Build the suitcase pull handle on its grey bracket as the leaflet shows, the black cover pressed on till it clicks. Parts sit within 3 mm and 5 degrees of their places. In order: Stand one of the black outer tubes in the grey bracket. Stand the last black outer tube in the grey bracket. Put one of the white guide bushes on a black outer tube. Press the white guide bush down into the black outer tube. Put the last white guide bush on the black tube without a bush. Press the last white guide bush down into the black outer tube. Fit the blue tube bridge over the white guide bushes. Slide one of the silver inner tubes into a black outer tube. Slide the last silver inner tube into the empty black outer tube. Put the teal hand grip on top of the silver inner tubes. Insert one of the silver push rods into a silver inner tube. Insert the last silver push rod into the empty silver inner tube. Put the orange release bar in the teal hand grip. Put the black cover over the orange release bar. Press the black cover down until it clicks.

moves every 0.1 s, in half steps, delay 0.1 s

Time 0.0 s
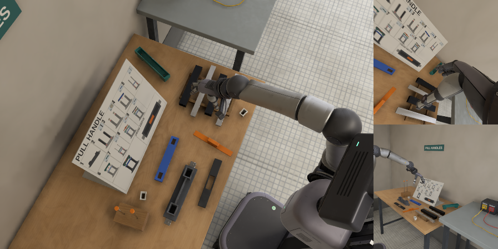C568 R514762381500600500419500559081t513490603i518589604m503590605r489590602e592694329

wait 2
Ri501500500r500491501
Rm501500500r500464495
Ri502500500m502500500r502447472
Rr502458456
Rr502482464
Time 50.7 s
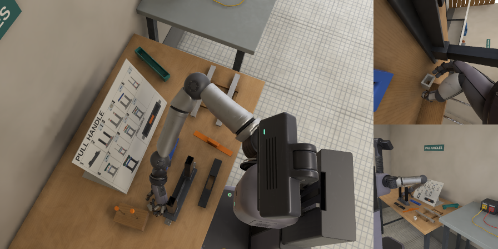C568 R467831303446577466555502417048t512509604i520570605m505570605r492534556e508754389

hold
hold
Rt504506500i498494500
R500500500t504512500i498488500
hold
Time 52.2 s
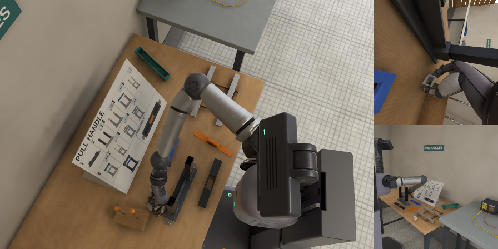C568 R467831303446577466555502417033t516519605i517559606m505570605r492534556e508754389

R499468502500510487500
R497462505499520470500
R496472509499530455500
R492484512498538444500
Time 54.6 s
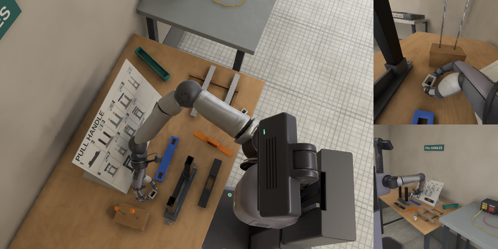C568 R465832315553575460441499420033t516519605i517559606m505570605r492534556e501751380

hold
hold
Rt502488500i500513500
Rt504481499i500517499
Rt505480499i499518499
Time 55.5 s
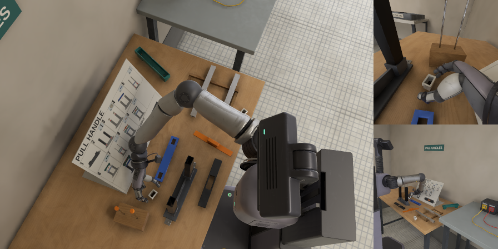C568 R465832315553575460441499420053t517505604i517572606m505570605r492534556e501751380

Rt499503500i500498500
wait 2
R501476498499496502500t496501500i502499500
R501452498498490504500
R502440496497474514500
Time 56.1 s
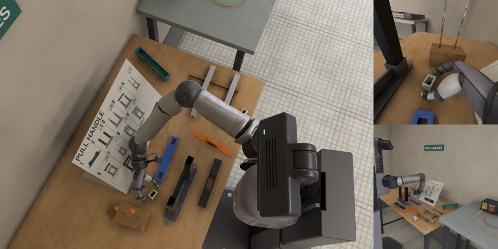C568 R465830315553575460441499419049t514508604i519570606m505570605r492534556e501749380

R504448495498456523500i501500500
R504464495496442531500
R503474495494436535500
R505484494494434535500
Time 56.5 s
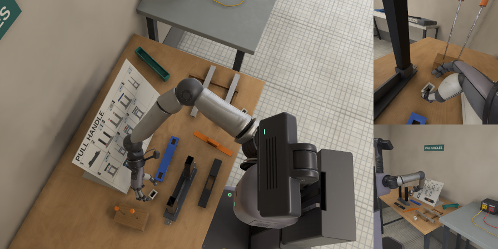C568 R466821315551581472464491407049t512508604i520569606m505570605r492534556e500745377

R505488494496434536500
R507492495496432536500
R505494494495432538500
R506496496495434538500
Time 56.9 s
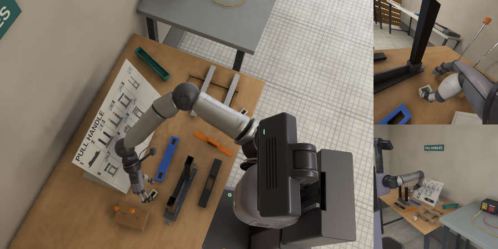C568 R466820315540591488506485401049t512508604i520569606m505570605r492534556e498744372

R506498496496434536500
R508502497496434536500
R508506497496434536500
R508510497495436533500
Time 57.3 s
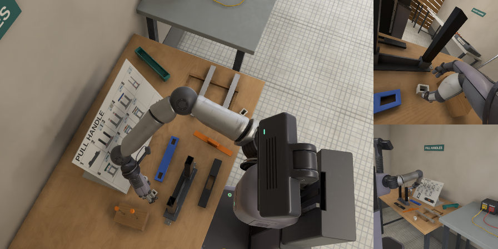C568 R467820315522598498546488412049t512508604i520569606m505570605r492534556e496743369

R508514497496442531500
R505512498496452527500
R504510497497464521500
R503506499498478513500
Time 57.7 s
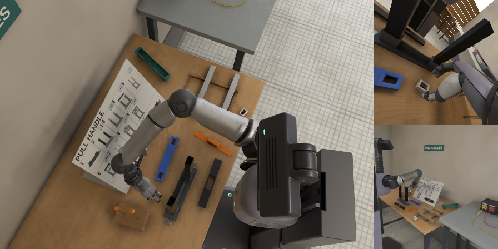C568 R467822315504600500574497433049t512508604i520569606m505570605r492534556e496741367

hold
R500502500501496503500
hold
hold
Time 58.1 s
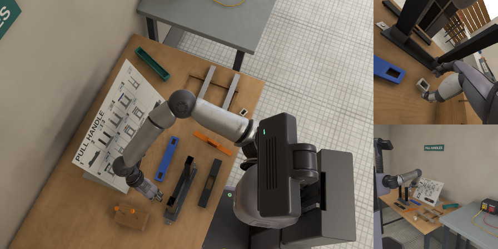C568 R467822314500600500579500438049t512508604i520569606m505570605r492534556e496741366

R501518498t500504500i500497500m500497500
R501536498500498500500t501514499i499494499m500494499r500500499
R503546499t500503500i500498500m500498500
R501542498
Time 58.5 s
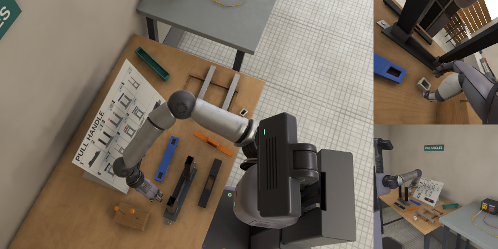C568 R467826314500600500579500439037t513516604i520565605m505566605r492534555e495744365

R501530498
R500518500r500500501
hold
R500502500
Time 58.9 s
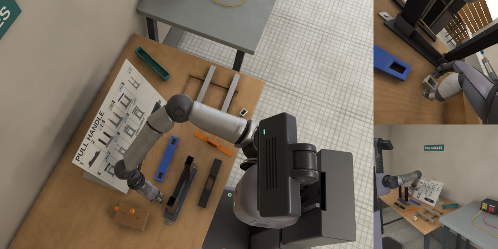C568 R467831314500600500579500439042t512512604i520567606m505567605r492534555e494746365

hold
hold
Rt502513500i498488500m498488500
Rt502515500m498486500
Ri498487500m499488500
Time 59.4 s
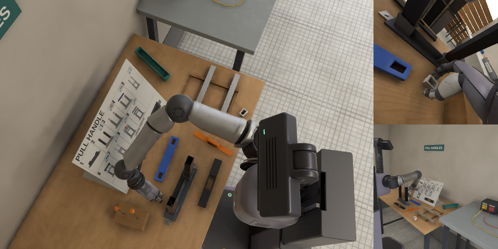C568 R467831314500600500579500439024t514521605i518558606m504558605r492534556e494746365

Ri499492500
Rt500506500i499491499m500495500
Rt500510499i499487497m500494499
Rt500514498m500493498
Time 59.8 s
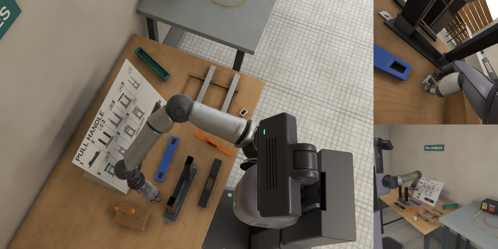C568 R467830314500600500579500439018t514522606i517553606m503553606r492534556e494746365

Rt501519495m500493497
Rt502523492m500494496
Rt502525490
hold
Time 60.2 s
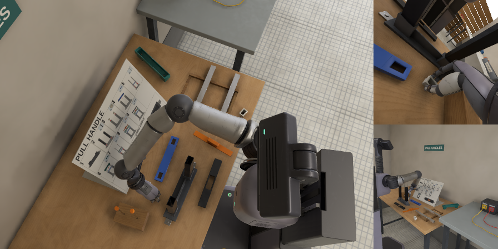C568 R467831314500600500579500439017t514524605i517553607m503553605r492534556e494746365

hold
hold
R502478501
R502452501
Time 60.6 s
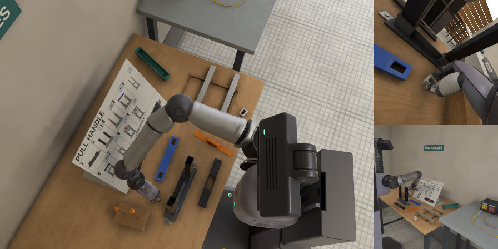C568 R467830314500600500579500439016t514526605i517555607m503554605r492534556e494746365

R505422503498498499500
R511408505
R514392507496496498500
R517380511495496497500
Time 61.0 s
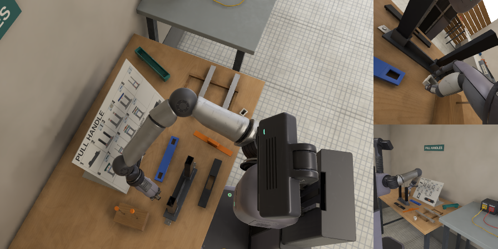C568 R468815315500600499580499440016t514526605i517555607m503554605r492534556e498737368

R519372511493494497500
R521370512494494495500
R521370512494492495500
R523370513494492495500
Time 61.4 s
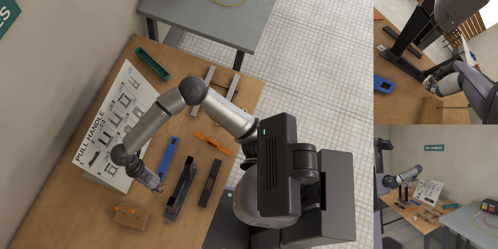C568 R472793317502600495582495443016t514526605i517555607m503554605r492534556e505727372

R528372516492490494500
R536376522490488493500
R550394533485482490500
R567418546479478488500
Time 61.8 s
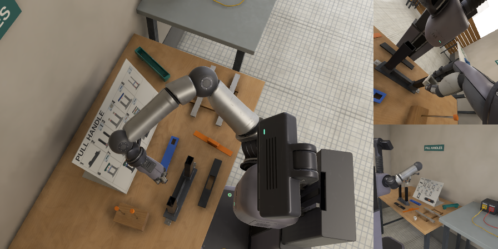C568 R478772321506599489586489449016t514526605i517555607m503554605r492534556e512721377

R582454555474474485500
R589484559473470482500
R590514557473470482500
R581534553475472483500
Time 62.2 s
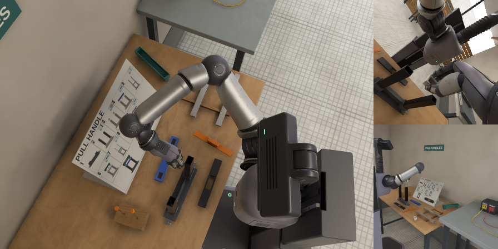C568 R493766330517596476591475467016t514526605i517555607m503554605r492534556e521724388

R558548537482480487500
R532552520
R511542505
R503526499
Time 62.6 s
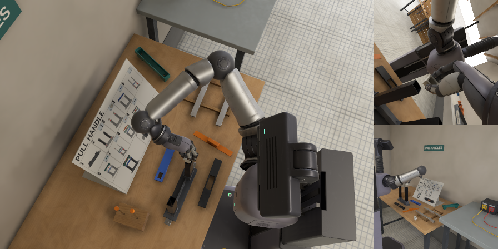C568 R500774335525592470592467477016t514526605i517555607m503554605r492534556e524730394

hold
hold
R499502497
hold
hold
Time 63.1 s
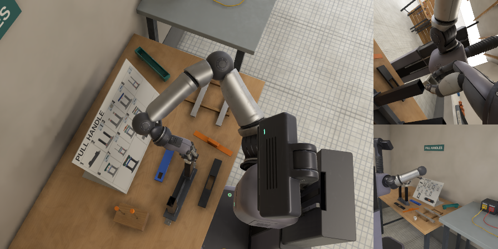C568 R500775335525592470592468477016t514526605i517555607m503554605r492534556e524730394

hold
R501506498504500500500
R501512498508498497500
R501518498508498497500
R498518499
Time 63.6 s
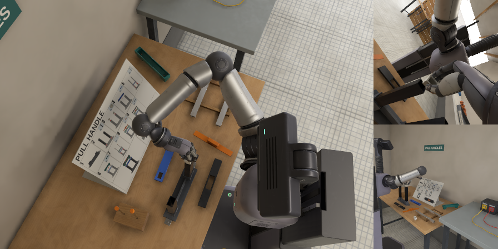C568 R500777335526593474592467477016t514526605i517555607m503554605r492534556e523730393

R497514501
R499508502
R497504505
R497502507502500501500
